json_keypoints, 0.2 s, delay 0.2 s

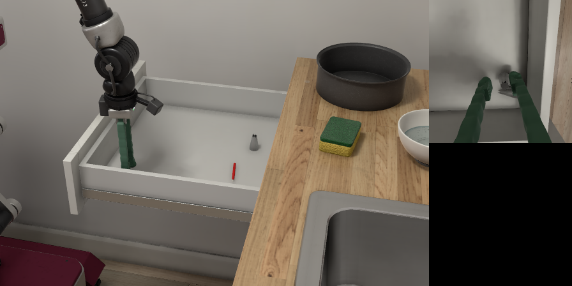R 563 -75 806, 2 0 -100, 16 -99 0, 28. Camera 1005 -1172 1613, -19 82 -54, 97 22 0
{"arm": {"points": [560.9, -75.2, 925.5, 558.8, -51.5, 805.5, 566.7, -99.1, 805.6]}}

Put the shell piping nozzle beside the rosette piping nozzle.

{"arm": {"points": [610.7, -16.5, 951.3, 626.4, 9.7, 832.4, 627.3, -42.4, 832.4]}}
